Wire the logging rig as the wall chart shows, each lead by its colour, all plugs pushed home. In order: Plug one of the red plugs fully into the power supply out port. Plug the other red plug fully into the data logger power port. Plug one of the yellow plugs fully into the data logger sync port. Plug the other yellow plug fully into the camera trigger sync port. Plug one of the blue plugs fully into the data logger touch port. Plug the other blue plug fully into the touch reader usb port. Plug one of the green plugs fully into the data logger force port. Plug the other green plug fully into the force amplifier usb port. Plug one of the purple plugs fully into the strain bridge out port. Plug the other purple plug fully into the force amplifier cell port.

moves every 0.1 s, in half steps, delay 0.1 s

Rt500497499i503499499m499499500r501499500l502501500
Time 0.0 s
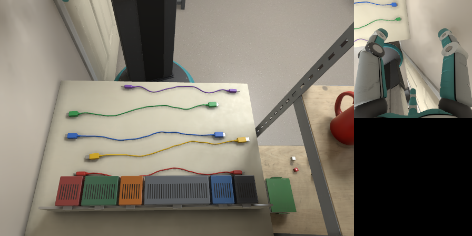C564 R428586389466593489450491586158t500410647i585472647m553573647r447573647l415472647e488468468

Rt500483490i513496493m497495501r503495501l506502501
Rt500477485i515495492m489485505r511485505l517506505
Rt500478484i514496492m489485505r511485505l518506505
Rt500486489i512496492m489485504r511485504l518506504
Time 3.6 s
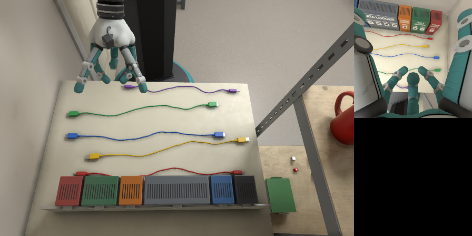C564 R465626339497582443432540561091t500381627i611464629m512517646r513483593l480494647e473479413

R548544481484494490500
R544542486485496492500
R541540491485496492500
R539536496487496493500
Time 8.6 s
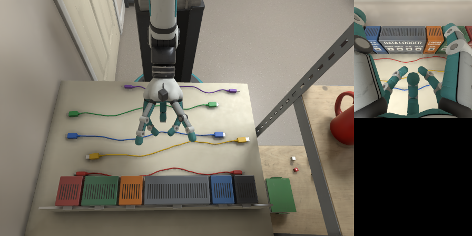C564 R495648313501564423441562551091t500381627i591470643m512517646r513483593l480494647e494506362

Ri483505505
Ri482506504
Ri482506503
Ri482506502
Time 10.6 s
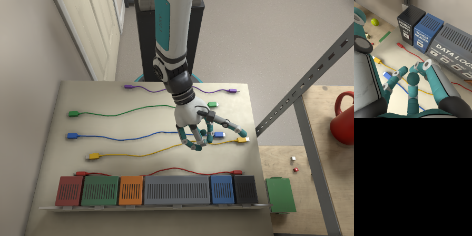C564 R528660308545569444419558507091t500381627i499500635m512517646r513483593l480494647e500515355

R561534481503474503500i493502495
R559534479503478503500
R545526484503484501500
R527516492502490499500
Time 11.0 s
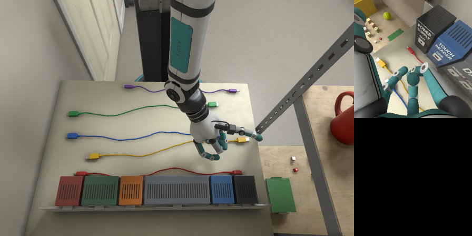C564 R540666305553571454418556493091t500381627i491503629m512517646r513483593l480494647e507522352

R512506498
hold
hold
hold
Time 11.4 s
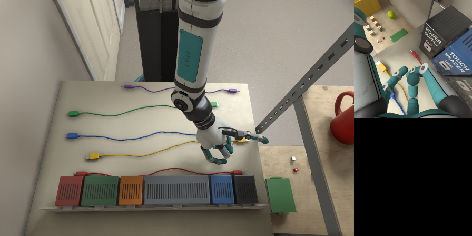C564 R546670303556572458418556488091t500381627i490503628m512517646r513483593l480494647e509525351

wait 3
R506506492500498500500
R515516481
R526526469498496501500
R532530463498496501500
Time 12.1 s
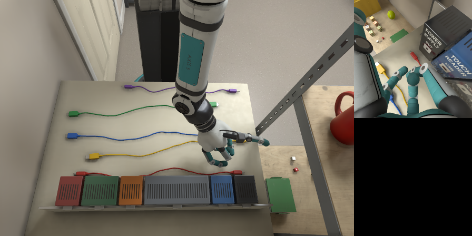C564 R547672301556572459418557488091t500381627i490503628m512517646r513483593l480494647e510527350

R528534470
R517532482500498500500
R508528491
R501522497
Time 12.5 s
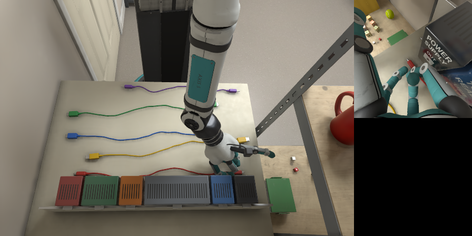C564 R553679294557572460419556485091t500381627i490503628m512517646r513483593l480494647e514536348

R499516503
R498510501
hold
hold
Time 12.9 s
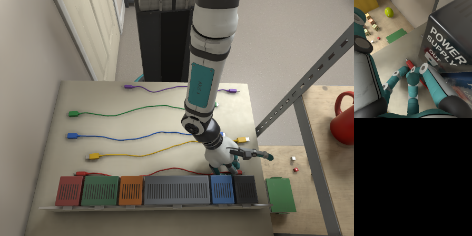C564 R553683293557572460419556485090t500381627i490503628m512516646r513483593l482493646e514540347

Rm499503502l497503501
Rm499504502l496504501
R499502503m498506503l495506501
Rm498507503l494507501
Rm499508503l493508501
R499500503
R499498504
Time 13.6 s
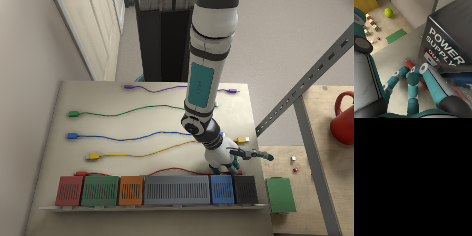C564 R553683293557571460419556485090t500381627i490503628m511516647r513483593l480495646e514540347

hold
Rm504499499l502495501
Rm506498498l503492501
Rm507498498l504489501
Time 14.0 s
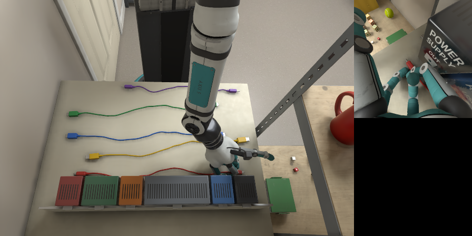C564 R554682293557572460419556485091t500381627i490503628m512517647r513483593l480495647e515539347

Rm497493500l509498500
Rm493495500l508506498
Rm492496500l509509497
Rm492494498l510509495
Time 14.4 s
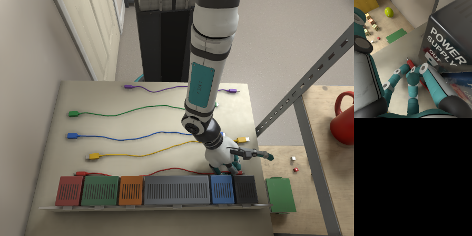C564 R554683294557572460419556485088t500381627i490503628m511512647r513483593l488492647e515540347

R498498501m491494498l510510494
Rm490494497l511511493
Rm488493495l511513491
Rm489493494l512512491
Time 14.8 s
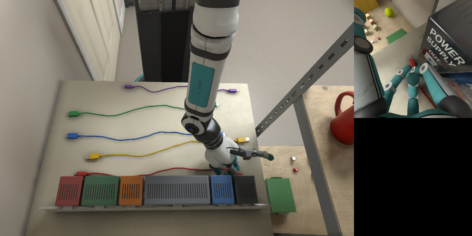C564 R554682293557572460419556485087t500381627i490503628m510512649r513483593l491496646e514539347

hold
Rm489492493
hold
hold
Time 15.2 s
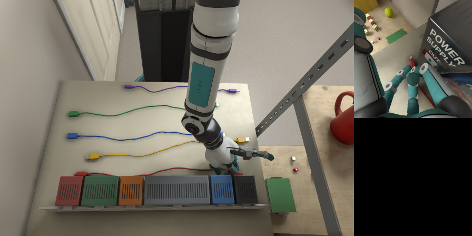C564 R554682293557572460419556485087t500381627i490504628m509512649r513483593l491497646e514539347

R497496509
R496494520
R496494533
R495494544
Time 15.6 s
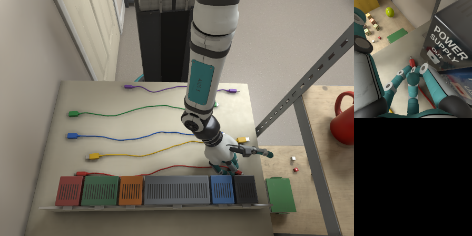C564 R553682296557572460419556485088t500381627i490504628m508514649r513483593l490498646e514538347

R495496550
R495500550
R496504539
R498504526
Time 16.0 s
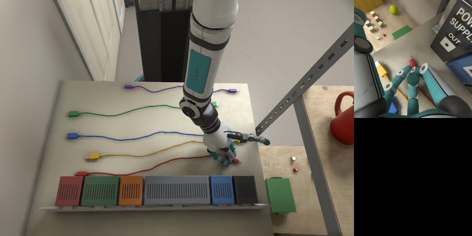C564 R552682306557572460419556485088t500381627i490504628m508514649r513483593l490498646e515536348

R498502515
hold
hold
hold
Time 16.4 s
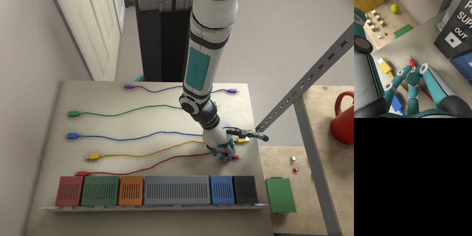C564 R552682308557572460419556485088t500381627i490504628m509513649r513483593l491498646e515536348

Rm505506500l493498500
hold
Rm504506500l493498500
Rm504507500l493497500
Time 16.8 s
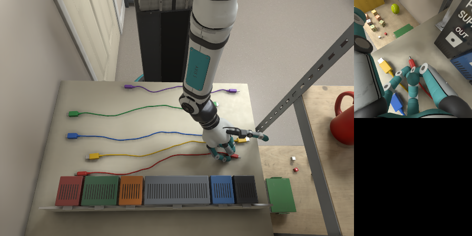C564 R552682309557572460419556485091t500381627i489503628m513516648r513483593l486496645e515536348

Rm503507499l494498500
Rm502507499l497499500
Rm498503498
Rm495498499
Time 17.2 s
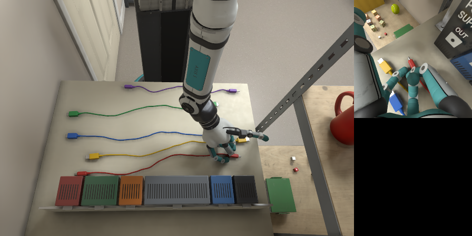C564 R552682308557572460419556485094t500381627i489503628m515521647r513483593l480494645e515536348

Rm493494500
hold
Rm496493500
Rm499495500
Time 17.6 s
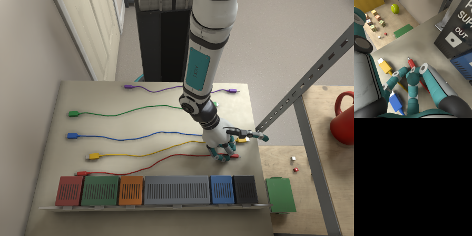C564 R552682308557572460419556485090t500381627i489503628m509516646r513483593l480494645e515536348

Rm502499500
Rm503502500
hold
Rm502502500l500500501
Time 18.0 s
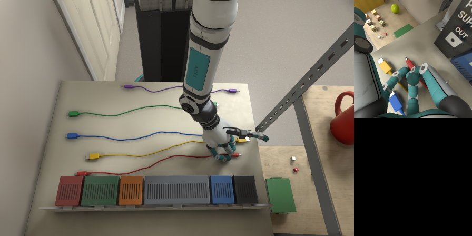C564 R552682308557572460419556485089t500381627i489503628m511515646r513483593l480494645e515536348

R498490501500492500500
R498480501500484500500
R496476499500476500500m500501500l500499500
R496478499500468500500
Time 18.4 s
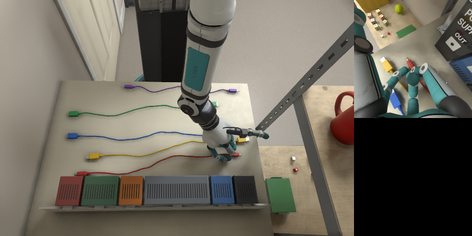C564 R552680309560572465420556479090t500381627i489503628m512516646r513483593l480494646e513535348

R495482497500464500500
R495488497500464500500
R497490497500464500500
R496492499502466499500
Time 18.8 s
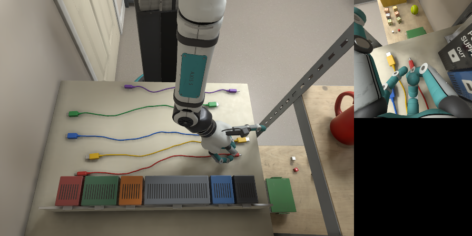C564 R552677308566572479427556461091t500381627i489503628m512517646r513483593l480493646e509533348

R496492499502472499500
R496494501500478500500
R498496501500488500500
hold
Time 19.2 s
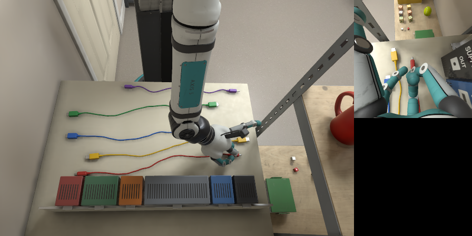C564 R551676308569572494437556446091t500381627i489503628m512517646r513483593l480493646e507535348

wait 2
Ri509497509
Ri511497508
Ri510497506
Ri514495510
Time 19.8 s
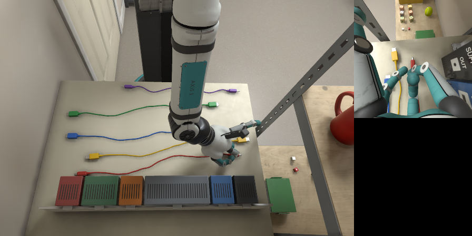C564 R551676308569572495437556446091t500381627i493502632m512517646r513483593l480493646e507535348

Ri514495510
Ri515495509
Ri516495508
Ri516495507
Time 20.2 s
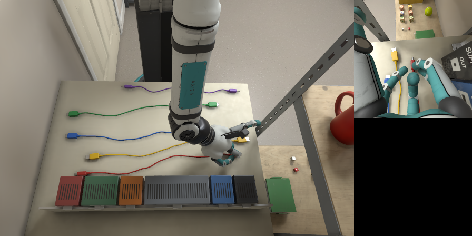C564 R551676308569572495437556446091t500381627i511496644m512517646r513483593l480493646e507535348

Ri517495506
Ri517495505
Ri517494504
Ri518494503
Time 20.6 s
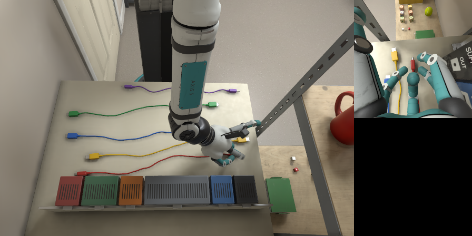C564 R551676308569572495437556446091t500381627i530490652m512517646r513483593l480493646e507535348

Ri518494501
R503504501500496500500i518494500
R507514502500494500500i518494499
R511522501500494500500i518494498
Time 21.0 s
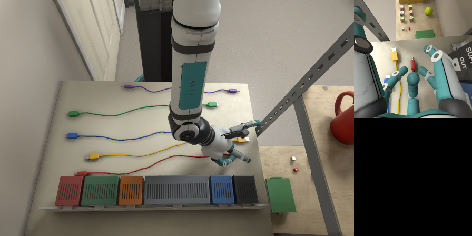C564 R552676308569572495438556446091t500381627i549484655m512517646r513483593l480493646e507536348

R509526501500494500500i518494497
R504520501i518494496
R503514501i517495495
R501506502i513496495
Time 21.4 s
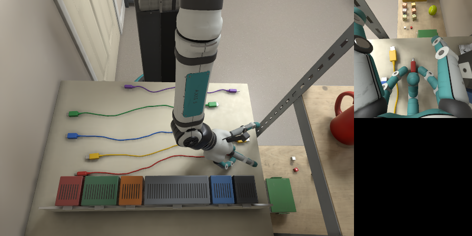C564 R554681308569572499440556443091t500381627i574476652m512517646r513483593l480493646e508541347

Ri510497495
Ri509497495
Ri510497494
Ri511496493
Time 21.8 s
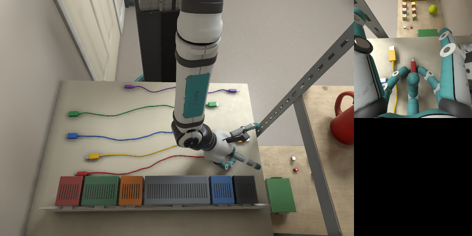C564 R554682308569572498440556443091t500381627i588471646m512517646r513483593l480493646e509542346

Ri511496493
Ri511496492m496494500l507502500
Ri511497492m494491497l510503497
Ri510497492m493490496l511504496
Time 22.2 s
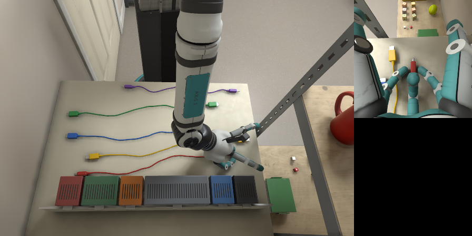C564 R554682308569572498440556443090t500381627i601467638m511516647r513483593l481494646e509542346

Ri508498494m492489494l512504495
Rm491489492l512505494
Ri502499498
Rm490491492l511507493
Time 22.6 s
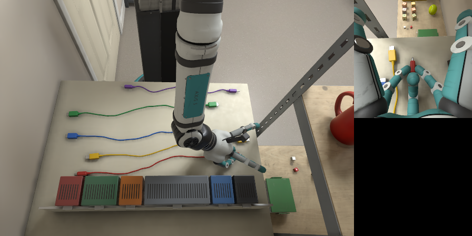C564 R554682308569572498440556443085t500381627i611464631m508509645r513483593l488495645e509542346

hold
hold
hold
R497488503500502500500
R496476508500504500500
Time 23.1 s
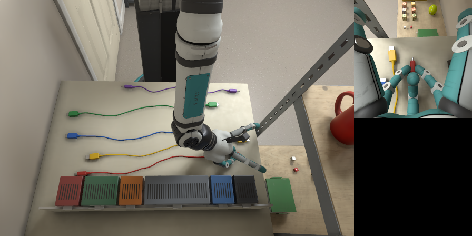C564 R554682308569572498440556443085t500381627i612464630m508508645r513483593l489494645e509542346

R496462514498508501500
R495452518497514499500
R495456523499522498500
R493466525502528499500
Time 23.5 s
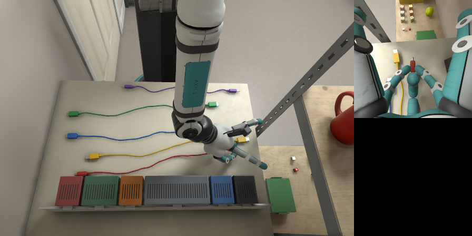C564 R553675310569572493437556446084t500381627i612464629m507507644r513483593l489495645e508534348

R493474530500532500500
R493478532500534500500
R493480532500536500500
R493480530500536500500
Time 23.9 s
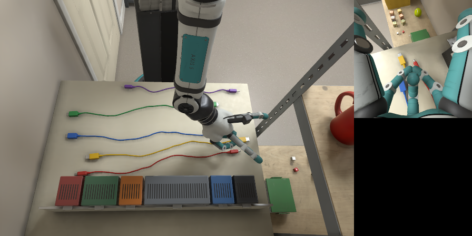C564 R552669316566572478426556463081t500381627i612463629m503504641r513483593l493498643e509524351

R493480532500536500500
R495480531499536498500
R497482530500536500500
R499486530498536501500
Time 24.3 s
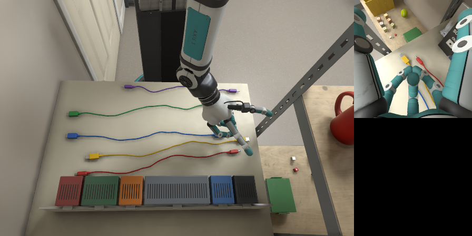C564 R550665322557572461419556485081t500381627i612463629m503504641r513483593l493498643e513519354

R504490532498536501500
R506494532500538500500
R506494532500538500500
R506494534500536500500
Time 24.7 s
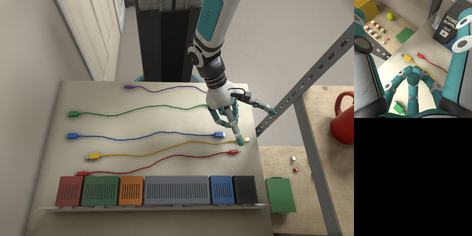C564 R551663327545572447418556507081t500381627i612463629m503504641r513483593l493498643e524516357

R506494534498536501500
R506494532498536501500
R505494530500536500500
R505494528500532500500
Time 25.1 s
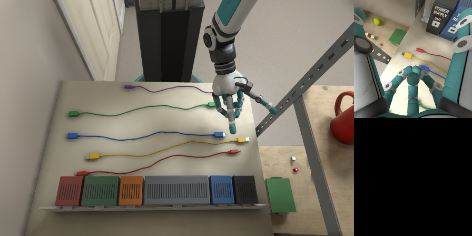C564 R552662334529572437422556529081t500381627i612463629m503504641r513483593l493498643e539516362

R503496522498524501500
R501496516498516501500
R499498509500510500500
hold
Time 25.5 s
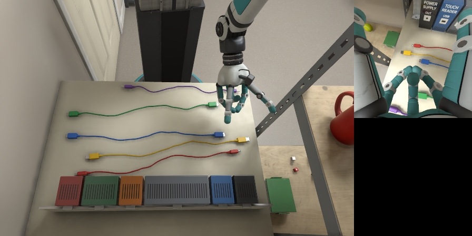C564 R553661338516572432429557542081t500381627i612463629m503504641r513483593l493498643e550516369

hold
R497498499501494502500
R496496495501488502500
R493496490500480500500
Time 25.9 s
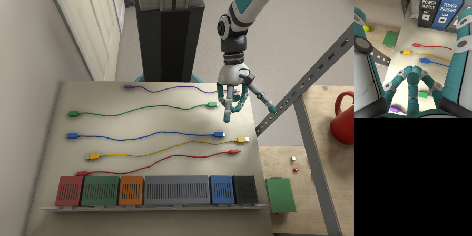C564 R553661339516572432429556543081t500381627i612463629m503504641r513483593l493498643e551515369

R491496484499472498500
R488494481500466500500
R488494481500464500500
R489496478499462498500
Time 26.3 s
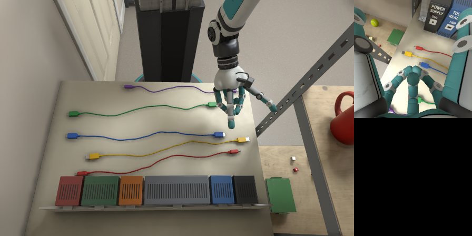C564 R552661335528572437422555529081t500381627i612463629m503504641r513483593l493498643e539515363

R488498476501462497500
R487500473502462499500
R487500473500462500500
R487502473499462498500
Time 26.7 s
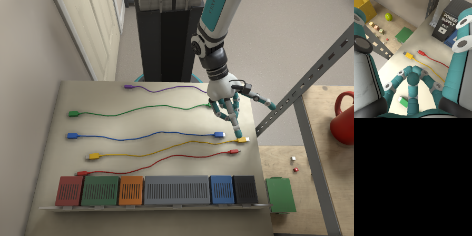C564 R550661330545572447417556506081t500381627i612463629m503504641r513483593l493498643e523514358

R487504471499462498500
R487502471500462500500
R487502473502464499500
R487504473502464499500
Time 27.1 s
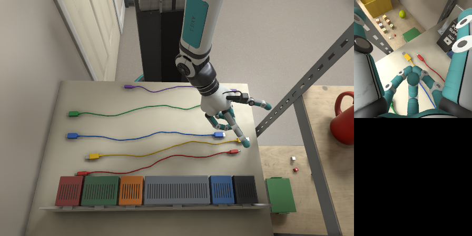C564 R548662324558572461419556482081t500381627i612463629m503504641r513483593l493498643e511515355

R489504472500462500500
R489504472500462500500
R489506472500462500500
R490512474500462500500
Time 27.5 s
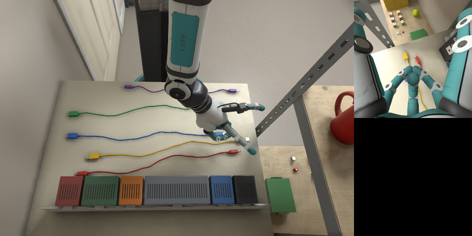C564 R546663318566572479427556461081t500381627i612463629m503504641r513483593l493498643e505518354

R492516473500464500500
R492522475502464499500
R491522478502468499500
R493518483500476500500
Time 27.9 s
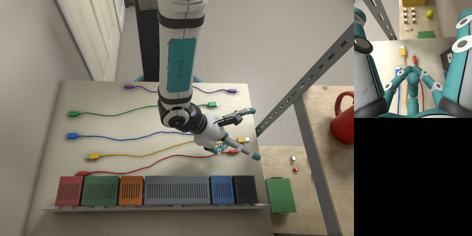C564 R545667312569572498440556442081t500381627i612463629m503504641r513483593l493498643e502526350

R495512491498484501500
R497504497498492501500
R500500500500498500500
hold
